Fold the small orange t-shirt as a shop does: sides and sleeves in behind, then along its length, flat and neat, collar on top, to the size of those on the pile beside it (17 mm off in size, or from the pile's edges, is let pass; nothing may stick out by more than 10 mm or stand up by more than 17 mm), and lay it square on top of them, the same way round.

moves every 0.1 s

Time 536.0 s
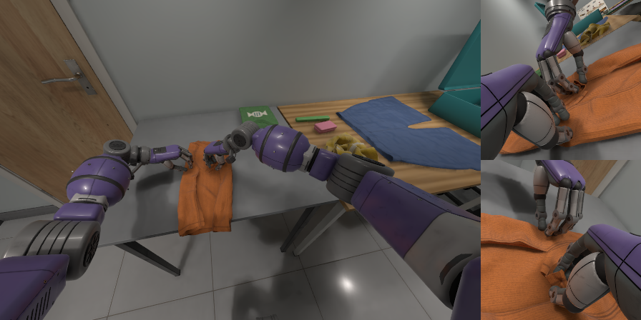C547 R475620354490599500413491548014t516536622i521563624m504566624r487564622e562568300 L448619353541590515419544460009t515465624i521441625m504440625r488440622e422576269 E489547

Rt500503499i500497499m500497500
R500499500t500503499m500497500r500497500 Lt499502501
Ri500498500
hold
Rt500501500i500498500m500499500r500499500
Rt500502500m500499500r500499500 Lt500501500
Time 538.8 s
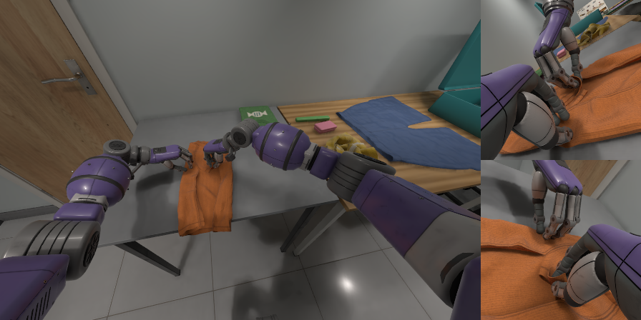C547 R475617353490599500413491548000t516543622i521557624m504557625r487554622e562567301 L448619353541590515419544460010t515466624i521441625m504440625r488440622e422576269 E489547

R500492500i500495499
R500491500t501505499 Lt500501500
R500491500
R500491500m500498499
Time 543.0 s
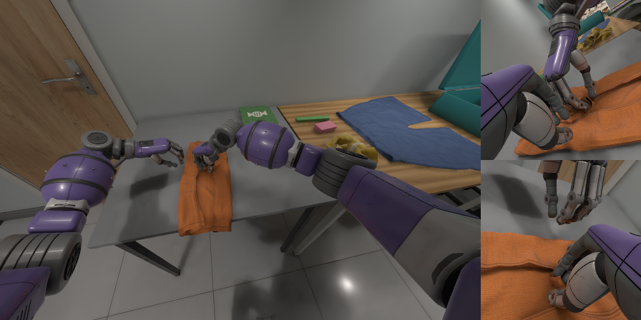C547 R467618350498600495413501549018t515530624i521563625m504563625r487564622e553565303 L442608349539591515419542458011t515466624i521440625m504440625r488440622e416577263 E489547

R499499499495504492500t500498500i500502500m500503500 L493494491498497503500i500499500r500499500
R499500499495504491500t500498500r500502500 L493494490498497503500r500499500
R499499499495503492500t500498500i500502500 L494495490498497503500t500501500m500499500r500499500
R499499498496503493500 L495494491498496503500
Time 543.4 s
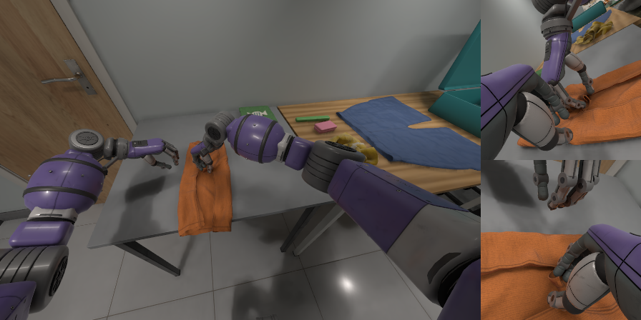C547 R467618349510599487417515553022t515528624i521565625m504566625r487566622e546562305 L439606344534593513419537454012t514467624i521439625m504439625r488439622e412579258 E489547

R500499498497502495500m500501500r500501500 L496496491498496503500t501502500i500499500r500499500
R501500497498502496500t500499500 L498496491498497503500
R501501495 L499497492498497503500m500499500r500499500
R501501493499501499500 L501497493499497503500
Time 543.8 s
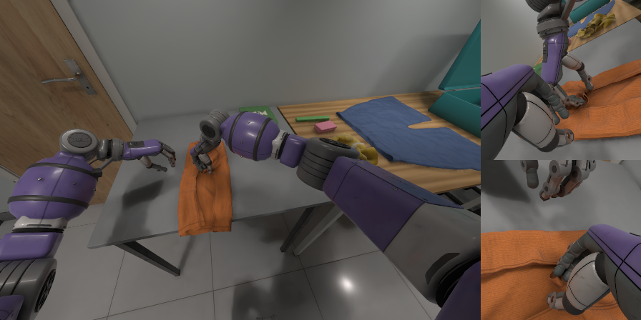C547 R467617348515598484420522555024t515527624i521566625m504567625r487567622e544561305 L438604341529595512420531448015t515469624i521438625m504438625r488438622e409580254 E489547

R502501491499502499500 L501498494499496502500i500499500r500499500e494500491
R502501490 L502498494498496501500
R502501489t500499500i500501500r500501500 L503498493498496501500t500501500m500499500
R502501490500501499500 L503499492498496502500
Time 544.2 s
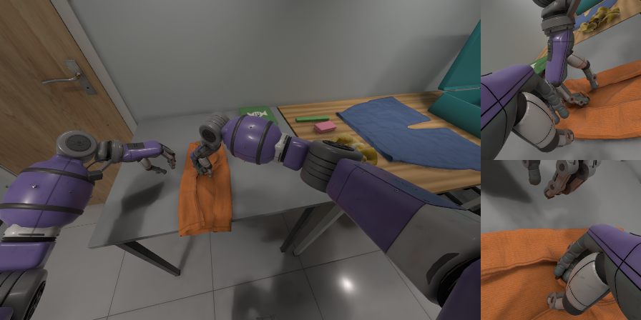C547 R468618344515597483421523556024t515527624i521566625m504567625r487567622e547562305 L438604338526596512422528444016t515469624i521438625m504438625r488437622e407581250 E489547

R502500491 L502498492498495502500i500499500r500499500
R502500492499501500500 L503499492498495502500t500501500
R502500493499502500500 L503498492498495502500m500499500r500499500
R502498494 L504498491498495502500
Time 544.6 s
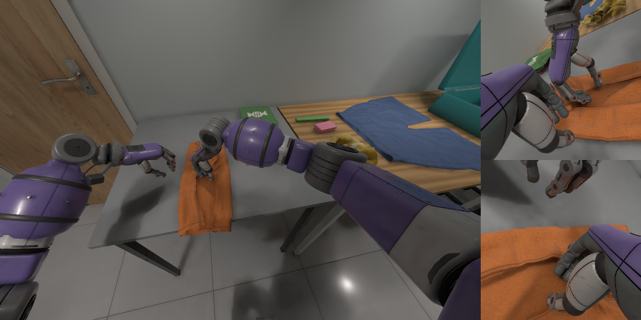C547 R469618340516597482422524558026t515526624i521567625m504567625r487568622e549563304 L439603334522597511426524437018t515470624i521437625m504437625r488436622e405582246 E489547

R503496495501501501500 L504499491498495501500t500501500i500499500m500499500r500499500
R503492495502501502500 L504499491498495502500
R502490496502502503500 L503498492498495502500t500501500m500499500
R502489498502502503500 L503498492498496502500
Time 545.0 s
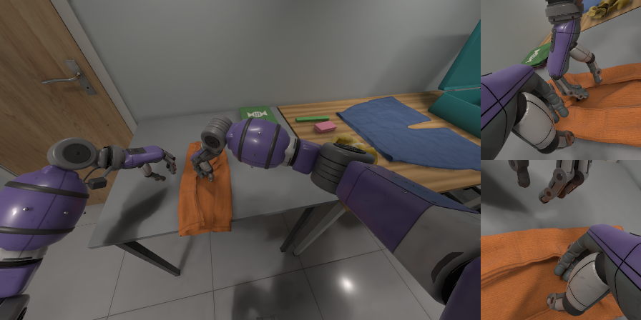C547 R470616338513598483423521560026t515526624i521567625m504567625r487568622e553563304 L441602331519598510430520431020t515471624i521436625m504436625r488435622e404583242 E489547

R502489498502502503500 L504499492498496502500t500501500i500499500m500499500r500499500
R502490500502502502500 L504499491498495502500
R503491502502501502500 L504499492498495502500t500501500m500499500
R505491504502502503500 L503499492498496502500
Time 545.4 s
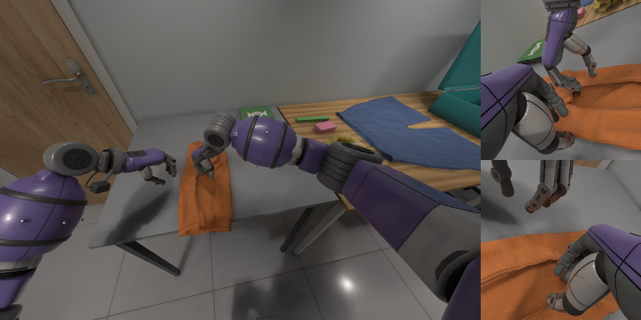C547 R471611338509599487424515563026t515526624i521567625m504567625r487568622e556563304 L442602327515599508436516425022t515472624i521435625m504435625r487434622e403583239 E489547

R507490506502502503500 L503499493498496501500t500501500i500499500r500499500
R508490507503502503500 L503499493498496501500
R509490508503502503500e513495501 L503499493499496502500m500499500
R510491509503502503500 L503500494499497502500
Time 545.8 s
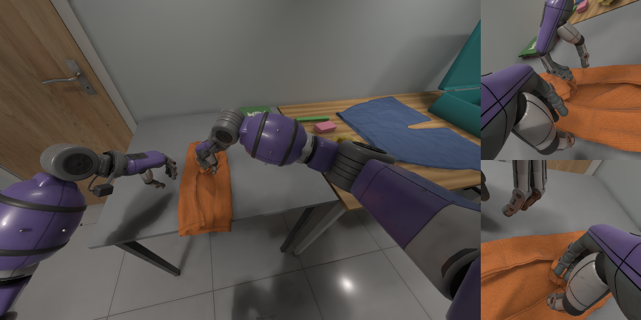C547 R474607341504599490425510565026t515526624i521567625m504567625r487568622e561562304 L443601324512599506439513421023t515472624i521434625m504434625r487433622e402583237 E489547

R510491510503502503500 L503500494498497501500
R509492509502502503500 L502499495498497501500
R509493509502502503500 L502500496499498501500t500501500i500499500
R508494508502501503500 L502500497500498501500
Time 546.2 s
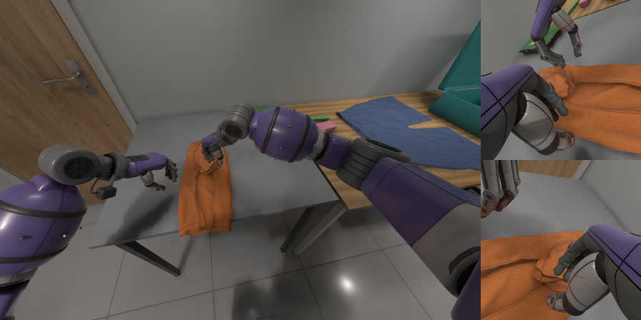C547 R478603345499600494427503568026t515526624i521567625m504567625r487568622e566561303 L444601321510599505443510418024t515473624i521434625m504433625r487433622e402584236 E489547

R507495507502501502500 L501500497
R505496505501501501500 L501499498499499500500
R503498503 L500500499
R502499502
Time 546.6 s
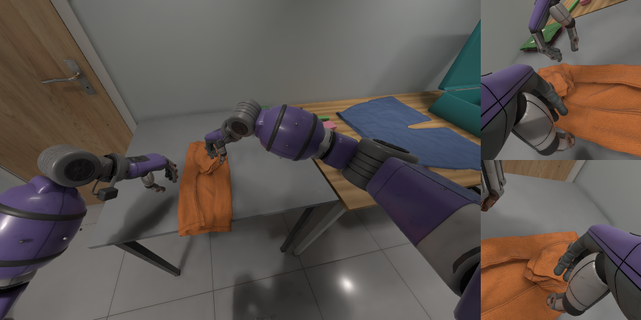C547 R480601347497600496428500569026t515526624i521567625m504567625r487568622e568560303 L445601320509599504444509417025t515473624i521433625m504433625r487433622e402584236 E489547

hold
hold
hold
B496502499
B484507495
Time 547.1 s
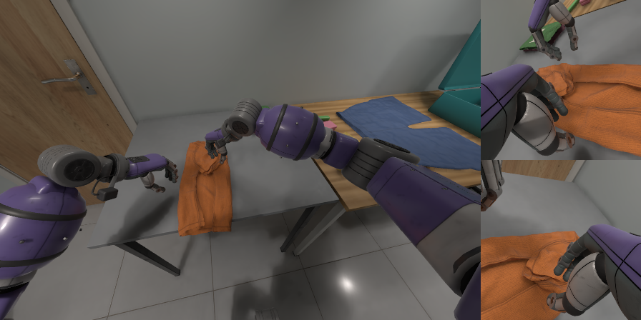C547 R480601348497600496428501569026t515526624i521567625m504567625r487568622e568560302 L445601320509599504444509417025t515473624i521433625m504433625r487433622e402584235 E489547

L500499498 B470513491
B462516489
B464516490
B475511492
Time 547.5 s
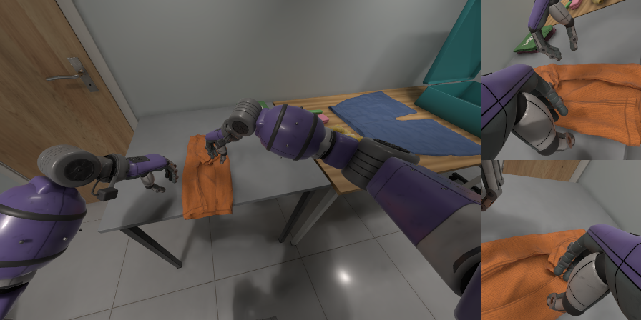C547 R480600348497600496428500569026t515526624i521567625m504567625r487568622e568560304 L445600321509599504444509417025t515473624i521433625m504433625r487433622e402584237 E489547

hold
hold
hold
hold
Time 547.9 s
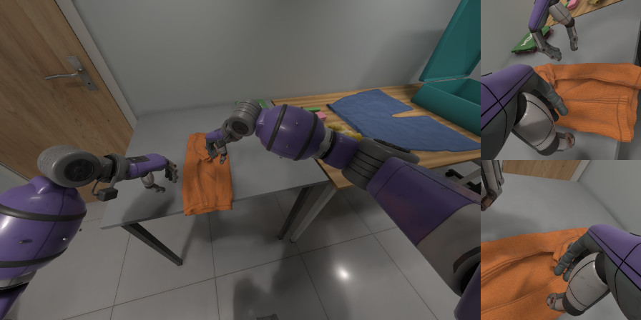C547 R480601347497600496428501569026t515526624i521567625m504567625r487568622e568560303 L445601320509599504444509417025t515473624i521433625m504433625r487433622e402584235 E489547

hold
hold
hold
R500501499m500501500 L501501500500499500500r500499500
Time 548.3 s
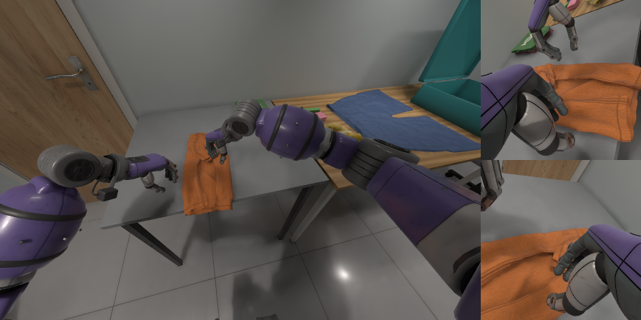C547 R480601348497600496428501569026t515526624i521567625m504567625r487568622e568560303 L445601320509599504444509417025t515473624i521433625m504433625r487433622e402584236 E489547

R501501496500501500500t500498500i500502500m500502500r500501500 L501501498t500502500i500499500m500498500r500498500
R502502494501503500500 L502502497500497500500
R503503492501504501500t500497500i500503500m500503500r500503500 L503503497500496500500t500503500i500497500m500497500r500497500
R503504489501504501500 L505504496501495500500
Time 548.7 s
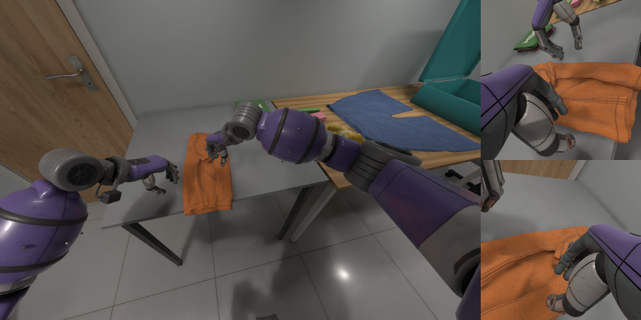C547 R481602345496600497430500572030t515524624i521569625m504569625r487569622e570561302 L446602319509599504448509415029t515475624i521432625m504431625r487431622e403585234 E489547

R503504486501505501500t500497500i500503500m500503500r500503500 L506504495501494500500t500503500i500497500m500497500r500497500
R504505484501506501500t500497500i500503500m500503500r500503500 L507505493501492499500t501503500i500497500m500497500r500497500
R505505483501507501500 L507506493501492499500
R505506481502507501500t501496500i500504500m500504500r500504500 L508506493500491500500t500504500i500496500m500496500r500496500
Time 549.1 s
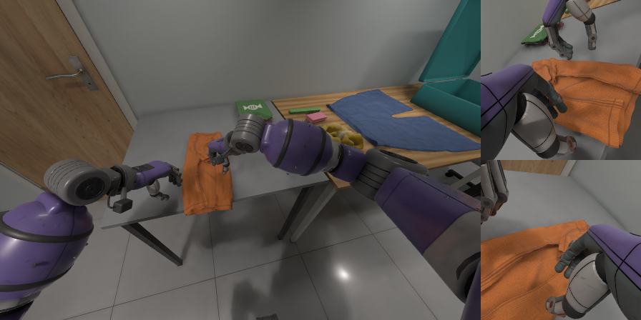C547 R483603340495600499436498577036t514521624i521572625m504572625r487573622e573565299 L448603317510599507456510411035t515478624i521428625m504428625r487428622e405588230 E489547

R505507480502507501500i500503500m500503500 L508506492500491500500t500503500m500497500
R505508479502508501500t500495500i500505500m500505500r500505500 L508507492501490500500t500505500i500495500m500495500r500495500
R505508479501508501500t500497500i500502500m500502500r500502500 L508507492501490499500t500503500i500498500m500498500r500498500
R505508479501508501500t500495500i500505500m500505500r500505500 L509507491501490499500t500506500i500495500m500495500r500495500
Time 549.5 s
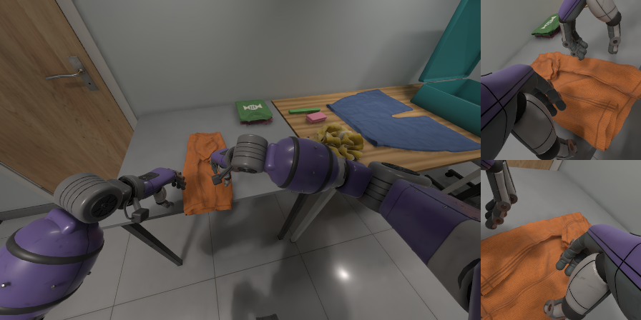C547 R485606331493600503445494583045t515517624i521577625m504577625r487578622e576570295 L451606314509599509469511406044t515482624i521424625m504423625r487423622e408592226 E489547

R505507479502508502500t500497500i500502500m500502500r500502500e505510491 L509507491501490500500t500502500i500498500m500498500r500498500
R505506479502508502500t500494500i500505500m500505500r500506500e504509491 L509507492501491500500t500506500i500494500m500494500r500494500
R505507480502508501500t500498500i500502500m500502500r500502500 L508507493500491500500t500502500i500498500m500498500r500498500
R505507481501508501500t500495500i500506500m500506500r500505500 L508507493500491500500t500506500i500494500m500494500r500494500
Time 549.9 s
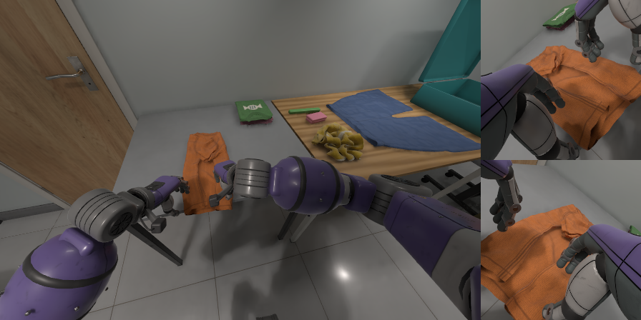C547 R487610321490599507457490590055t515512624i521582625m504582625r487583622e578575291 L456610310508599511485513402055t515488624i521418625m504418625r487418622e414596221 E489547

R505507482501507501500t500498500i500502500m500502500r500502500 L508507493500492500500t500502500i500498500m500498500r500498500
R504506484501506501500t500495500i500505500m500505500r500505500 L507506493501493500500t500505500i500495500m500495500r500495500
R503505486501505500500t500498500i500501500m500501500r500502500 L506505494501493500500t500502500i500498500m500498500r500498500
R503504488501504500500t500496500i500504500m500504500r500504500 L505503495500494500500t500504500i500496500m500496500r500496500
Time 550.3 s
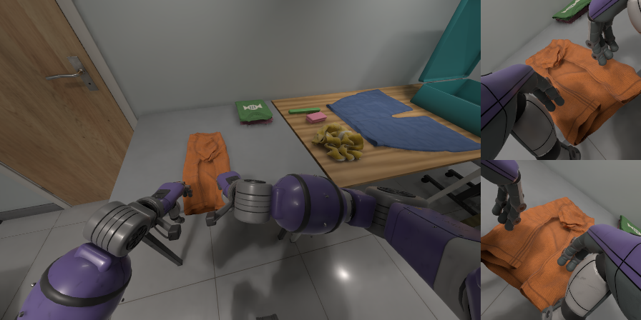C547 R489612314490599509466488593063t515508624i521586625m504586625r487587622e578579287 L458612307507599513496514401063t515492624i521414625m504414625r487413622e420599218 E489547

R503503490501504500500t500498500i500502500m500502500r500502500 L504503496500495500500t500502500i500498500m500498500r500498499
R502503493501503500500t500497500i500503500m500503500r500502500 L502502498500497500500t500503500i500497500m500498500r500497499
R500502495 L502502498
L501501499500499500500m500499500r500499500
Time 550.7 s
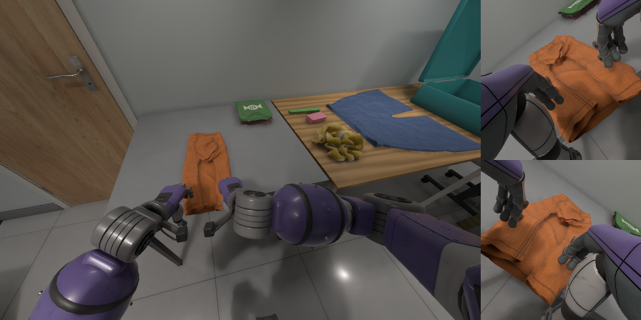C547 R490613311490599511470486594069t515505624i521589625m504589625r487589622e577581285 L460613306506599514502513401069t515495624i521411625m504411625r487410621e422600216 E489547

hold
hold
R500499503t500501500i500499500m500499500 L499499503i500501500r500501500
R498497508501500501500t500502500i500497500m500497500r500498500 L498497508501500500500t500497500i500503500m500502500r500503500
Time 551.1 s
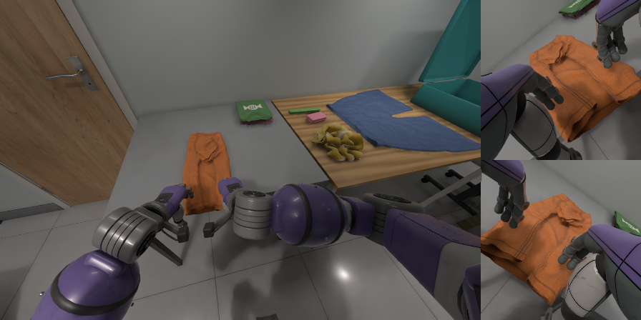C547 R490613311490599511470486594070t515505624i521589625m504589625r487589622e577581285 L460613306506599514502514401070t515496624i521411625m504411625r487410621e423601216 E489547

R497495514502500501500t500505500m500499500e498494507 L497495514502500500500t501495500m500501500
R495493520503500501500t500502500i500497500m500498500 L496494520503500500500t500498500i500503500m500502500
R494492526504499501500t500502500m500499500r500497500 L495492526504499501500t500499500r500503500
R492491530504499501500t500506500i500495500m500497500r500494500 L494490530504499501500t500494500i500505500m500503500r500506500
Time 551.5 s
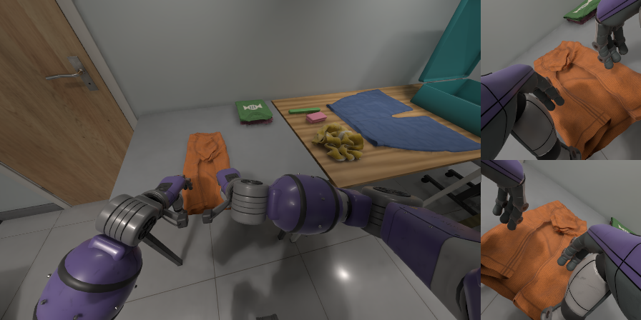C547 R488610320488598515470482594063t515508624i521586625m504587625r487587622e576579288 L458610315506598518503518402064t515492624i521414625m504413625r487413621e423600223 E489547

R492489534504500501500t500505500i500495500m500495500r500496500 L494489533505499501500t500495500i500505500m500505500r500505500
R491489536505499501500t500505500i500494500m500495500r500495500e492489512 L493489536505499501500t500495500i500505500m500505500r500505500
R491489538506499501500t500504500i500495500m500495500r500495500e492488513 L492489538505499501500t500496500i500505500m500505500r500505500
R491490539506499501500t500504500i500495500m500495500r500495500 L492489539506499501500t500496500i500505500m500505500r500505500
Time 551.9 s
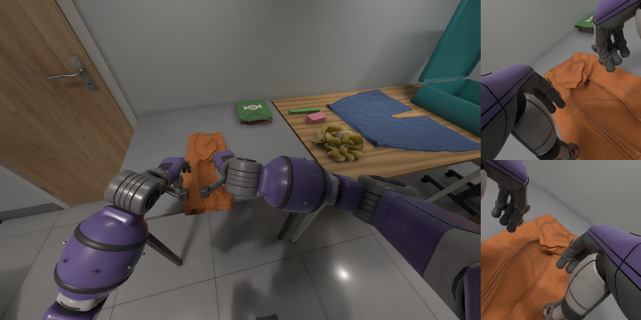C547 R484606335487597522469475592051t515514624i521579625m504581625r487580622e573575293 L455606330504597524504524403052t515486624i521420625m504418625r487420621e425599234 E489547

R491491538505499501500t500504500i500495500m500495500r500495500 L492491538506499501500t500496500i500505500m500505500r500505500
R491492537505499501500t500504500i500496500m500495500r500494500 L492492536505500501500t500496500i500505500m500505500r500505500
R492494534505499501500t500504500i500496500m500495500 L493495534505500501500t500496500i500505500m500505500r500504500
R493497532505500501500t500504500i500496500m500495500r500495499e491493507 L494497531505499501500t500496500i500504500m500505500r500505500
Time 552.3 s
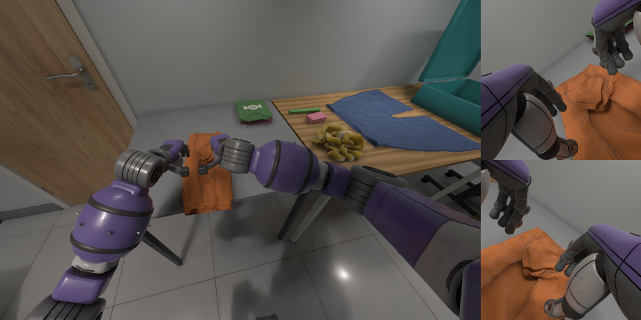C547 R480602351486595528468469589041t515519624i521573625m504575625r487573622e568572296 L452602346502595531504531405041t515482624i521427625m504425625r487426621e426596245 E489547

R494499530504500501500t500504500i500496500m500495500 L494499530505499500500t500496500i500503500m500505500
R494501530504499501500t500504500i500496500m500495500r500496500 L494500529504499500500t500496500i500504500m500505500r500504500
R493502530504499501500t500504500m500496500 L494503530504499501500t500496500m500504500
R494503531504499501500t500502500i500499500m500499500r500496500 L495503531504499501500t500498500i500501500m500501500r500503500
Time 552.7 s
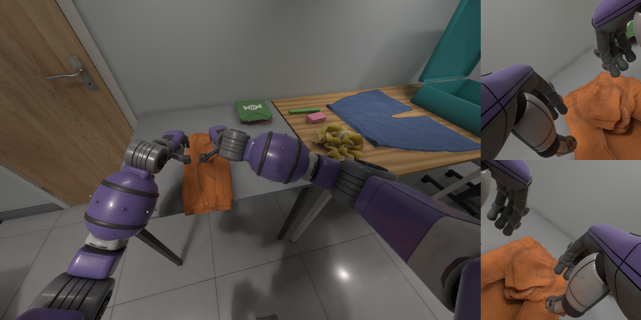C547 R477603365485593534468463587030t515523624i521569625m504569625r487569622e563570299 L449603359501593537505537407031t515477624i521431625m504431625r487431621e428593252 E489547

R494504533504499501500t500507499i500497500m500498500 L494504532504499501500t500494499i500503500m500502500
R494505533504500501500t500504500i500496500m500496500r500497500 L493505532504499501500t500496500i500504500m500504500r500503500
R493505531504500501500t500504500e482495506 L494506532504499501500t500496500
R493505532504499501500t500502500i500499500m500499500r500497500e481494506 L494506532504499501500i500501500m500501500r500504500e502486520
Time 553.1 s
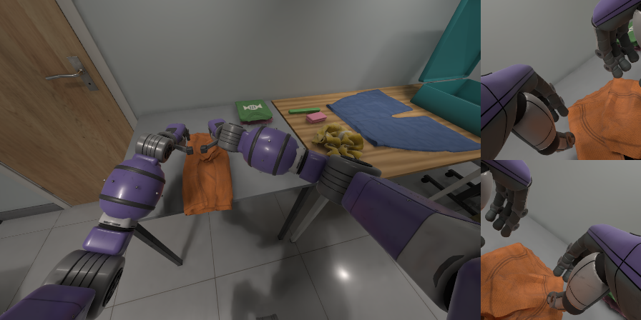C547 R474605379483591538467458585022t515528624i521565625m504565625r487565622e555569301 L446604374500591542506542409022t515472624i521435625m504434625r487434621e432589260 E489547

R494506531504499501500t500501500i500499500m500498500e479495504 L494506530504500501500t500493498i500503499m500502499e501485519
R495506528504500501500t500501500m500499500r500497500e478495503 L493505528504499501500t499496500i500503500m500504500r500503500e505485518
R495506525503500501500t500505499i500497500m500498500 L495505525504499500500t500499500i500501500m500501500
R496505524503499501500t500504500i500496500m500497500r500498500 L496505523t500496500i500502500m500501500r500502500
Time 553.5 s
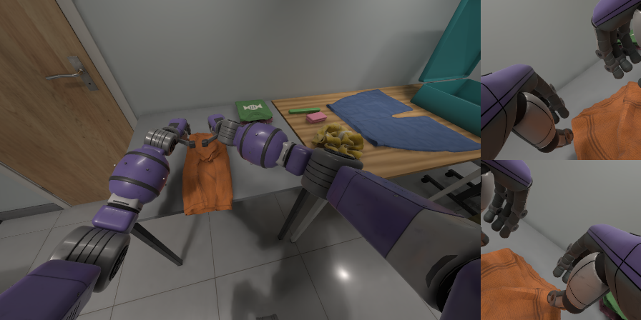C547 R472607392482589542467454582018t515530624i521564625m504564625r487562622e546566303 L444607386498589547506547412015t515468624i521438625m504437625r487438621e433582269 E489547

R496504520503499501500t500502500i500499500m500499500 L496505520502500501500t500499500i500502500m500502500
R497504516t500499501i500499500m500498500 L497503516502500501500t500498500i500501500m500501500
R498502511502500500500t500501500i500499500 L498502510502499501500t500501501m500501501
R499501507t500505498i500496499m500498499 L499502507t500499500m501500500
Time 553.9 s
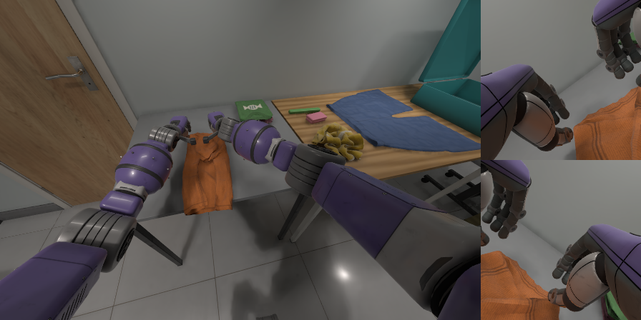C547 R470608399481587545467451581015t515532624i521562625m504562625r487561622e537563303 L443608393498587548506549413012t515466624i521439625m504438625r487439621e437577274 E489547

Rt500502500i499500500m500499500 L499501503501500500500t500494498i500503499m500502499
R500500501t500504499i500498499m500499499 Lt500499499i500499500m500501499
Rt500507498i500497499m500498499 Lt500496499i500501500m500502500
Rt500498501i500500501m500500501 L500500500t501494499i500503500m500502500
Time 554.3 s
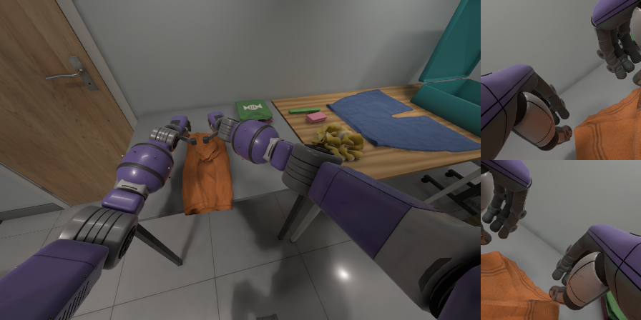C547 R470609400481587546467451580006t515538623i521558624m504560624r487561622e536563303 L442609394497587550506550413009t515463623i521439625m504439625r487439621e437576275 E489547

Rt500499501i500501501m500500501 Lt501492498i499505499m500503499
R500501498t500494502i500502501m500501501 L501500498t499506502i500499501m500499501 B502500500
R501501494 L502500494 B505500500
R502501491t500498500 L502501491t499508502m500498501 B509500501
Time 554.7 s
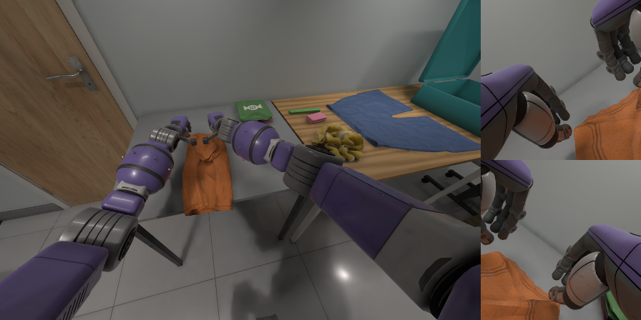C547 R470609399481587546467451580011t515534624i521560625m504560625r487561622e537564303 L443609393497587550506550413009t515464624i521440625m504440625r487439621e437578274 E489547

R503500490 L502501490 B512499501
R502500488 L502501488 B513499501
R503501487 L503500487 B513499500
R503500488 L502500488 B512500500
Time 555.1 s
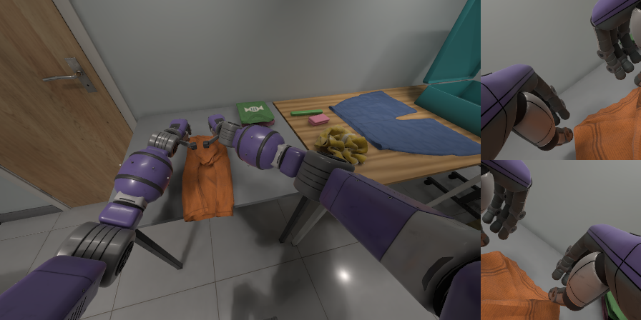C547 R472609393481587546467450580011t515534624i521560625m504560626r487561622e544568302 L444609388497587550506550413012t515466624i521440626m504439625r487439621e435583269 E489547

R502500489 L502500489 B511500501
R501500492 L501500492 B508500501
R501500495 L501500495 B505500500
hold
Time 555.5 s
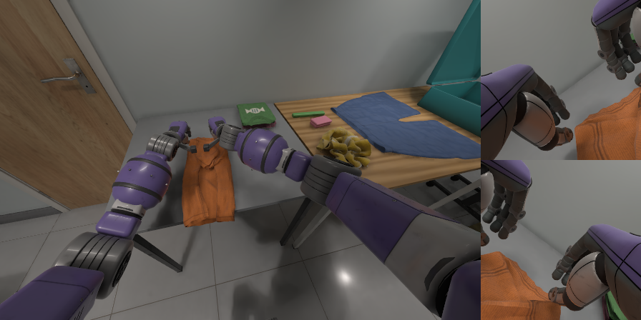C547 R472609390481587546467451580011t515534624i521560625m504560626r487561622e548570301 L444609384497587550506550413012t515466624i521440626m504439625r487439621e434585265 E489547

hold
L500500500
R499500500
hold
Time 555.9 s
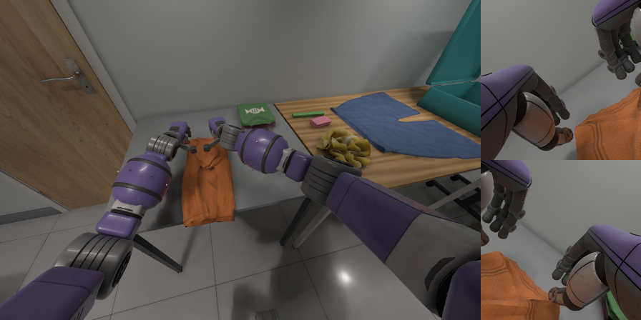C547 R472609390481587546467451580011t515534624i521560625m504560626r487561622e548570301 L444609384497587550506550413012t515466624i521440626m504439625r487439621e434585266 E489547

hold
hold
R500501500 L500502500
R500503501499500500500m500499500r500499500 L500505501i500501500m500501500r500501500
R499506502 L500509501
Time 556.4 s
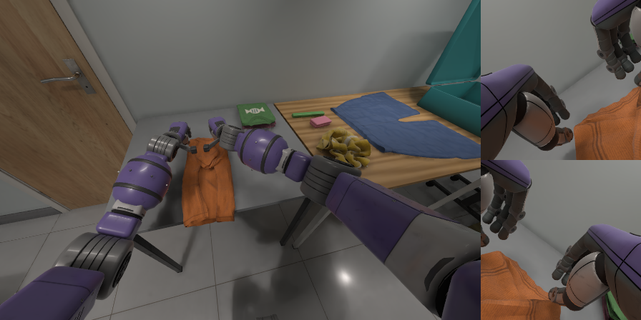C547 R472609390481587545467451580011t515534624i521560625m504560626r487561622e547570301 L444609384497587550506550413012t515466624i521440626m504439625r487439621e435585266 E489547

R499508503499500500500t500501500i500499500r500498500 L501511501t500499500i500502500
R499510503498500499500t500504499i500498499m500499499r500499500 L501514502i500501500m500501500
R499511504498500499500t500501500i500498500m500499500r500499500 L501514502m500501500r500501500
R498511505498500500500t500502500i500499500m500499500 L500513502t500499500
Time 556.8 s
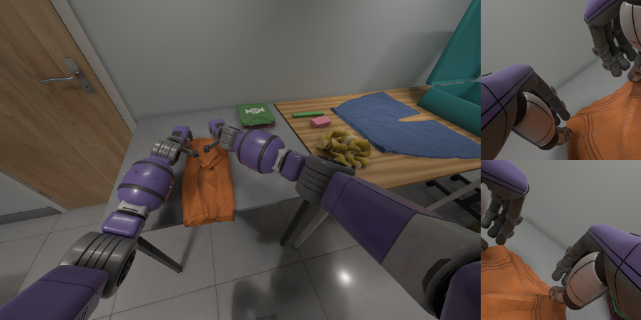C547 R472613391481588543466453582008t515536624i521558625m504559625r487559622e544569301 L445614385497587550506550413010t515466624i521441626m504441625r487440621e436586266 E489547

R498512504498500500500t500505498i500497499m500498499r500499500 L500512501
R498510503498500500500t500499500i500499500m500499500 L500509501
R500509503t500502500i500498500m500499500 L501506501
R500506503499500500500t500505499i500497499m500498500 L500503501
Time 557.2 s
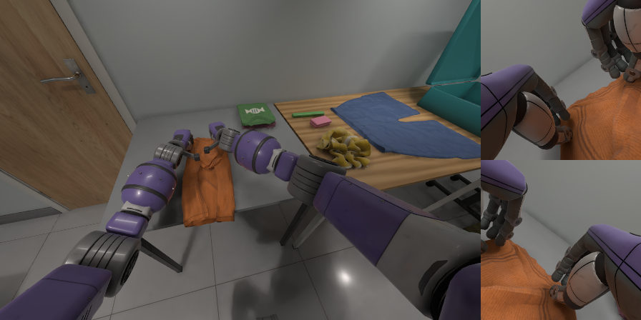C547 R471618393481589541466455583005t515537623i521557625m504558625r487558621e539569301 L445619385497587550506550413009t515465624i521441626m504441625r487441621e438586267 E489547

R501504502t500499501i500501500m500500501
R501502502499500499500m500501500
Rm500501500
R502500501
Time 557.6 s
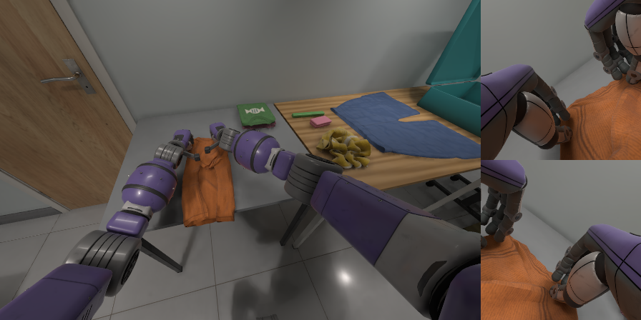C547 R471619394482590539466457583005t515537624i521557625m504558625r487558621e538568301 L445619386497587550506550413008t515465624i521441626m504441625r487441621e438585267 E489547

R503500501
R504500501
R504500501 Lt500501501
R505501501
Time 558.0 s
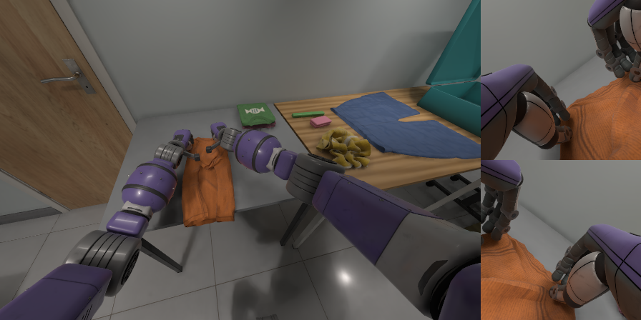C547 R473619394482590539466457583006t515536624i521557625m504558625r487558621e539568301 L445619386497587550506550413008t515464624i521441626m504441625r487441621e438585267 E489547

R505501502
R505500502
R505500502
R505500501 Lt500502500
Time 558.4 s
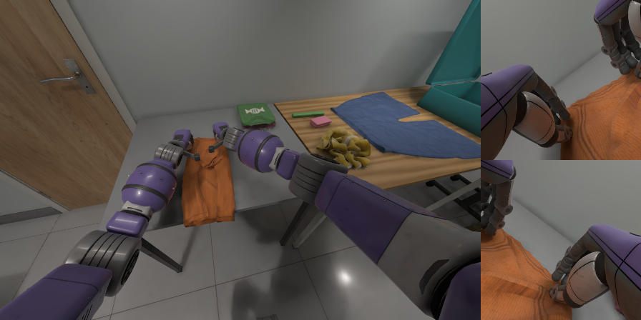C547 R475619395482590539466457584006t515536624i521557625m504558625r487558621e541568301 L445619386497587550506550413008t515464625i521441626m504441625r487441621e438585267 E489547

R505500501
R506500502
R507500502 Lt500502500
R507500502
